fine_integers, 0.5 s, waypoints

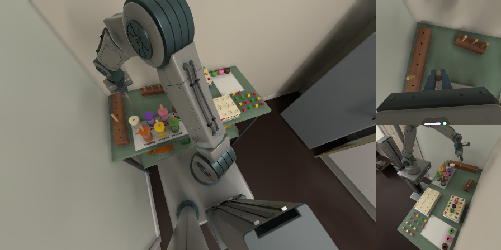R 559 278 223, 33 9 -94, 27 -96 0, 13. Base. Camera -15 127 734, 45 -17 -88, -35 -94 0
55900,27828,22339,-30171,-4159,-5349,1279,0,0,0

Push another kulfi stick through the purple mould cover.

45869,20947,22666,-30640,-2348,-5409,765,6,1,-1
